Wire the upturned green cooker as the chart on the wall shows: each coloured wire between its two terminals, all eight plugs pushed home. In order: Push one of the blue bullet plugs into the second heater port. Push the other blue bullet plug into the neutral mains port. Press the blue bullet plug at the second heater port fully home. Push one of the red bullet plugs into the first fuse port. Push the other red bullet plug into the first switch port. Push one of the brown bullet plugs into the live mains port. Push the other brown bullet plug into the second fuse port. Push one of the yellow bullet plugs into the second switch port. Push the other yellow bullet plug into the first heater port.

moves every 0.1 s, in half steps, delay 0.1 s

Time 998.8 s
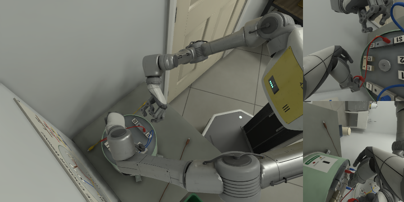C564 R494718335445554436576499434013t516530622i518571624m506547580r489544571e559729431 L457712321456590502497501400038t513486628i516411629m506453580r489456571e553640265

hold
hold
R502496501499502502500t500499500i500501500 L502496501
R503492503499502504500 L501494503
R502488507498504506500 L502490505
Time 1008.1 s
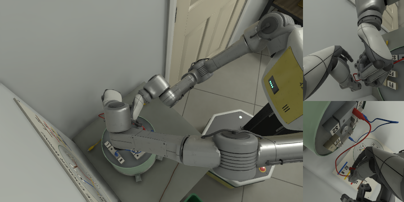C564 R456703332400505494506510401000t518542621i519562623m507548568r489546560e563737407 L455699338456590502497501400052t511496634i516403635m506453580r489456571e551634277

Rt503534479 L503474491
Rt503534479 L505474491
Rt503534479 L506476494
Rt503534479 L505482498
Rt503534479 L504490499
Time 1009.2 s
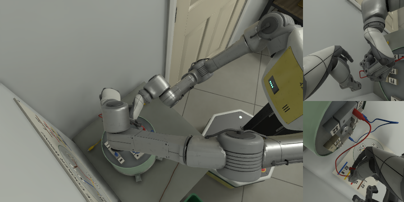C564 R457705331401507492509510401000t518542621i519562623m507548568r489546560e563737407 L455692335456590502497501400044t512492633i516410631m506453580r489456571e552630276

R515528482501482485500t503534479 L505488468t502490492i500510491
R511530481501474479500t503534479 L510486461t503490491i501510494
R501526485500472477500t503534479 L515486459t502490493i500504497
R492524493501472475500t503534479 L521488459t501493496i500503499e510484472
R487518495501470475500t503534479 L525490460t499500502i500502499
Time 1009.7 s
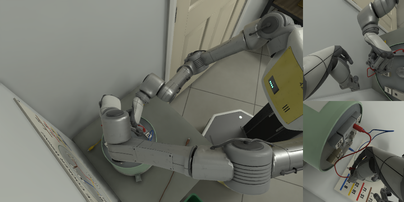C564 R458713326407523472530507405000t518542621i519562623m507548568r489546560e554728420 L457689325456590502497501400026t515478622i517420624m506453580r489456571e555626268

R487516500501470475500t503534479e443422547 L527488461t499502504i501505499m501500498r500500499
R489516502501472475500t503534479 L529488460t499504500i500501500m501500500r500500501
R492514504501472475500t504534479 L529490461t501498497
R494510504502474477500t504534479 L523490466m500500501r500500501
R497504503502480484500t504534479 L518492473t501496499
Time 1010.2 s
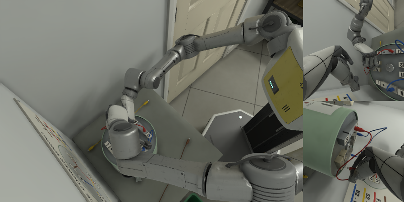C564 R455719326424542451554499416000t518542621i519562623m507548568r489546560e542711429 L464686315455589502498501400025t515479622i517422623m507453580r489456572e561620257

R499502502500486487500t504534479 L513494481t500499500i500501500
R499500502501490492500t504534479 L509496488t500496499i501505499m500500498r500500498
R502500501t504534479 L505496493498500499500t500499500i500501500m499500500r500500499
Rt504534479 Lt500499500i500499500
Rt504534479 Lm500500501r500500501
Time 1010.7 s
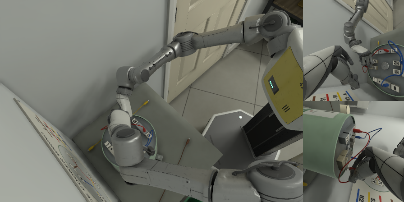C564 R455720326431547445560495420000t518542621i519562623m507548568r489546560e540707427 L465686312456590501497500400022t515476622i517424623m506453580r489456571e562619255

Rt504534479
Rt504534479
R502500501t504534479
R502502501t504534479
R502504501t504534479
R504504501t504534479
R504504499t504534479
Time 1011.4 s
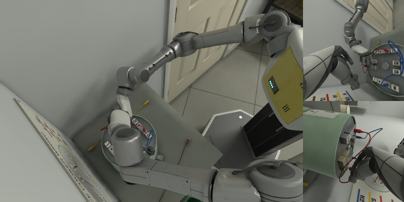C564 R455721326431547445560496420000t518542621i519562623m507548568r489546560e540708427 L465686312456590501498500400022t515476622i517423623m507453580r489456571e562619255

R503504499t504534479
R503506499t504534479
R503506499t504534479
R504508501t504534479
R503510499t504534479
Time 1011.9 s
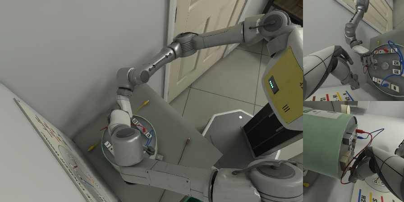C564 R455722326430547445560496420000t518542622i519562623m507548568r489546560e541708427 L465686312456590501497500400022t515476622i517423623m507453580r489456571e562619255

R503510499t505534479
R503512499t505534479
R503514499t505534479
R503516499501500498500t505534479
R503520499t505534479
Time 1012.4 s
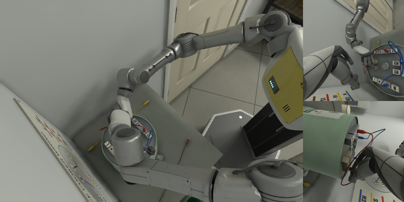C564 R455723326430546445560495420000t518542622i519562622m507548568r489546560e541709427 L466686312456590501498500400022t515476622i517423623m507453580r489456571e562619255

R503522499t505534479
R503518499t505534479
R503520499t505534479
R503524499t505534479
R503528499t505534479
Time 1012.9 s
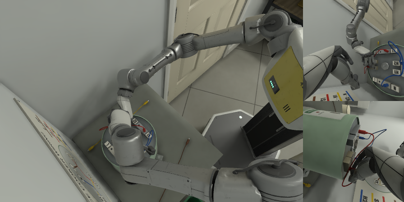C564 R455724326430546445560495420000t518542621i519562622m507548568r489546560e541710427 L466685312456590501498500400022t515476622i517423623m507453580r489456571e562619256

R501530498t505534479
R501500498500500500500t505534479i508467475
R501498498501500498500t505534479
Rt505534478
Rt505534479
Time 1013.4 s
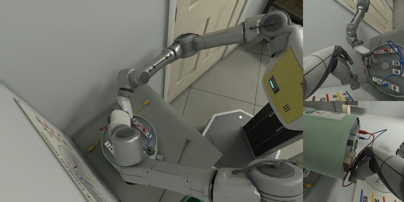C564 R455725326431547445560495420000t518542621i519562622m507548568r489546560e541710427 L465686312456590501498500400022t515476622i517423623m507453580r489456571e562619256

Rt505534479
Rt505534479
R501500496t505534479
R501498496t505534479
Rt505534479
R501496496t505534478
Rt505534478
Rt505534479
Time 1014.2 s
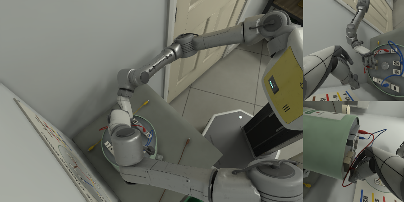C564 R455724326431547446560495420000t518542622i519562622m507548568r489546560e541710427 L465686312456590501497500400022t515476622i517423623m507453580r489456571e562619255

Rt505534479
R503498499t505534479
Rt505534478
Rt505534478
Rt505534478
R503498499t505534478
Rt505534478
Rt505534479
Rt505534478
Rt505534478
Rt503529483i506471480m500500501r500500501 Lt500496500i500504500
Rt501511494i503487493m500499506r500499505 Lt501495500
Rt498493499i499505500m500499509r500497508 Lt501495500i501504500
Rt498488500i498510501m500501508r500499506 Lt500499500i500501500
Rt498488501i498511502m500500506r500499506 Lt500497499i500504499m500500499r500500499
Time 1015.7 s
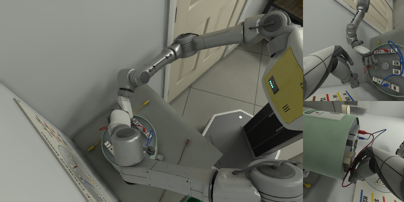C564 R455724326431547445560495420001t518539621i520564622m507547575r489544566e541710427 L465686312456590501498500400016t516472622i518427623m507453580r489456571e562619255

Ri498507501m500499504 Lt500499500i500501500m500500501r500501500
Rt499498501i499501501r500499503 Lt500498500i500501500m499500500r500500499
Ri500499500 Lt500501501i500499501m500500501r500500501
Rt500501500 Lt500499500i500501500
Lt500496499i500504499m500500498r500500499
R506492502500502500500 L513508500501496496500t500499500i500501500m500499500r500500499
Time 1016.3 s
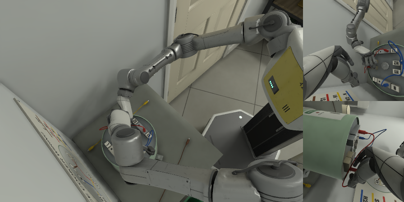C564 R455724326431547445560495420013t516530622i518572624m507547580r489543571e541710427 L465686312456590501497500400012t516469622i518429623m507453580r489457571e562619255

R511484506500504500500 L528518499505492491500m500500501r499500500
R517478512502506501500 L551524499510484484500m500500501r500500501
R521474518502510501500 L575528499512478479500
R526472522499510502500 L588524498513476477500
R527476525499510502500 L592518497515476476500
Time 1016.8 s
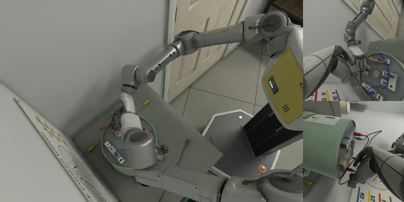C564 R459719330427547451554496416013t516530622i518572624m507547580r489543571e544710434 L481693312470595503514508401012t516469622i518429624m507453580r489457571e569615247

R527480527501512503500 L591516497515476476500
R528486527502512501500 L591522495516476474500
R530490530500510500500 L591528495514478473500
R532494529499510502500 L589534496513478475500
R533498527501512503500 L582544496513476475500
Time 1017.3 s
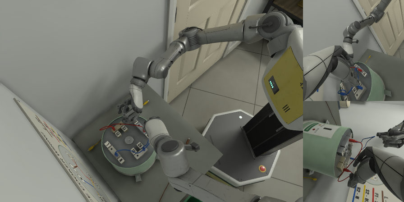C564 R467716338422547459545497411013t516530622i518572624m507547580r489543571e550714442 L506700311491599512539515409012t516469622i518429624m507453580r489457571e579613234

R533500527501512503500 L579556494515476476500
R534502523501512503500 L572568496515476476500
R537504520500510500500 L563578497514476473500
R538502518500510500500 L554584498513478475500
R539500516502512501500 L547590498515476476500
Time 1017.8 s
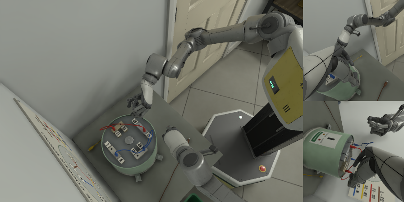C564 R476717345417546468535498406013t516530622i518572624m507547580r489543571e559722447 L525719311510596525562514423012t516469622i518429624m507453580r489457571e582628222

R541498515501512503500 L541596498515476476500
R541494515501512503500 L534600500515476476500
R538492514502510501500 L529602502513476477500
R531492513500508500500 L525604503513476477500
R523494513500506500500 L519596505514478479500
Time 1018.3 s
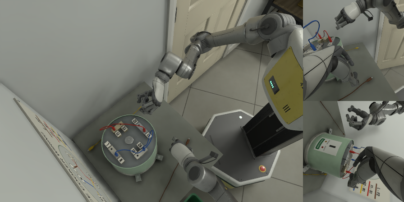C564 R486715350414546477525499403013t516530622i518572624m507547580r489543571e567729447 L535750312525586544582505443012t516469622i518429624m507453580r489457571e585659214

R518496509500506500500 L515586505511480483500
R511496506 L511568506507484486500
L508546507506488489500
L504526506
R502498501 L503508503502498501500
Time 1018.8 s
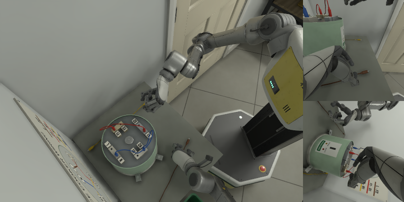C564 R488715351414546479523499403013t516530622i518572624m507547580r489543571e569730447 L537763314529581551588499452012t516469622i518429624m507453580r489457571e588678214

hold
hold
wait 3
L499498502
hold
hold
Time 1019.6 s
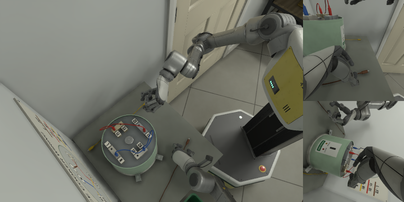C564 R488715351414546479523499403013t516530622i518572624m507547580r489543571e569730447 L537763314528581552588500452012t516469622i518429624m507453580r489457571e588678214

L509508512
L515518524
L521528537
L524532545500500500500
L521532535
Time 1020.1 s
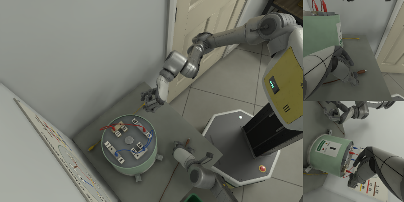C564 R488715351414546479523499403013t516530622i518572624m507547580r489543571e569730447 L540768320528581552588500452012t516469622i518429624m507453580r489457571e588688217

L513528522500500500500
L507522511
L503512503
hold
hold
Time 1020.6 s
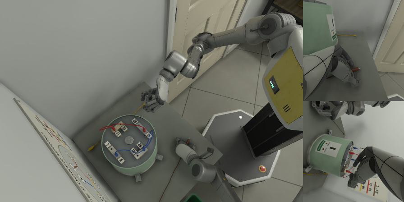C564 R488715351414546479523499403013t516530622i518572624m507547580r489543571e569730447 L542774324529581552588500452012t516469622i518429623m507453580r489457571e589693219

Lt500499501i500501501
Lt500496501i500504501
hold
Lt501496500i501505500
Lt501495500i501505500
Li500505500
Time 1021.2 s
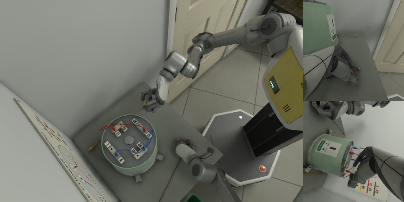C564 R488715351414546479523499403013t516530622i518572624m507547580r489543571e569730447 L542774324529581552588500452004t517464622i519435624m507453580r489457571e589693219

Lt501496500i500505500
Lt501496500i500505500
Lt500501500i500501500
Lt500498499i500502498m500500499r500500499
Lt501495498i501505497m500500497r500500497
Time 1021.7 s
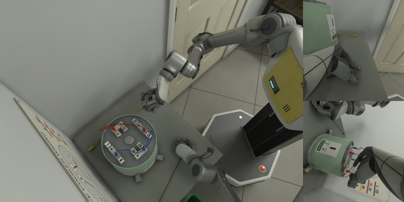C564 R488715351414546479523499403013t516530622i518572624m507547580r489543571e569730447 L542774324529581552588500452001t518462622i519438623m507453580r489457571e589693219

Lt500493498i501507497m500500496
Lt500493499i501506498r500500497
Lt500494499m500500497r500500497
Lt500494499m500500497r500500497
Lt500493498i501506497m500500497r500500497
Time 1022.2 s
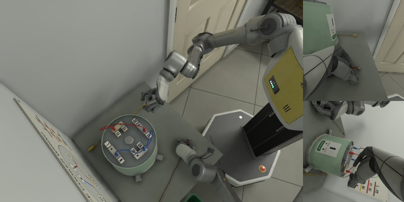C564 R488715351414546479523499403013t516530622i518572624m507547580r489543571e569730447 L542774324529581552588500452000t518461621i519439623m507453574r489457566e589693219

Lt500493498m500500497r500499497
Rt500498500i500502500 L502498501498500499500
Rt499495500i499505500 L500480500496500501500t500494498m500500497r500499497
R503500499t499494500i499506500 L498456499490498503500t500495499i500505498m500500497
R508500495e504510489 L493440495478496507500t500497499i500502499m500499498r500499498
R516502491 L489436494467494509500t500496499i501503499e454412509
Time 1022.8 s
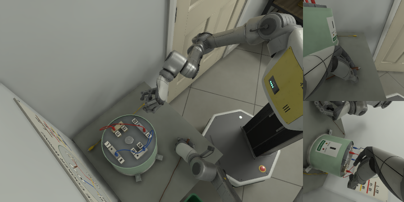C564 R488715351414546479523499403021t515525622i517577624m507547580r489543571e569731446 L541768324527584547588498453000t518461622i519438623m507453569r489455562e586685218

R524506487499498502500 L486436493464492510500i501504498m500499499r500499499e448406520
R531512486 L483436489464492510500t500495498i501506497
R535512485 L479436486462492510500t500494498
R538512488 L478438486462492510500t500493498i501506497r500499500
R537512492500498500500 L476438485462494510500t500493498
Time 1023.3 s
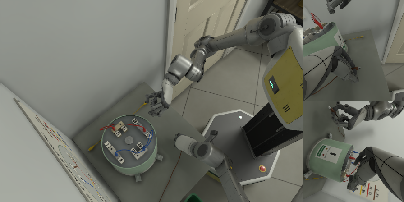C564 R495718347413545478524499403022t515524622i517578624m507547580r489543571e574736444 L536752319515597519592493462000t518461622i519438623m507452568r489454560e574660224

R537514492 L472438483462494510500t500493498e459406553
R537512492499498502500 L473440482462492510500t500494498i501507498e464408559
R537514492499498502500 L473440482462492510500e469412557
R536512488 L471438481462492510500e473416563
R535512485500498500500 L472438483462492510500t500493498i501507497e477424564
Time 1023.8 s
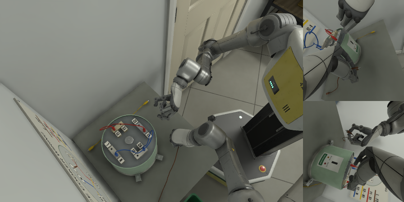C564 R506722344413544477525499403022t515524622i517578624m507547580r489543571e582741443 L527734312505598483596490473000t518461622i519438624m507452568r489453561e566637238

R534512483 L474442484462492510500e481428565
R533512480499498502500 L476442485462492510500e483432570
R530512477 L477440487462492510500e487438572
R529510472500498500500 L481440489462492510500e490444575
R525508471 L484442492462492512500e490452575
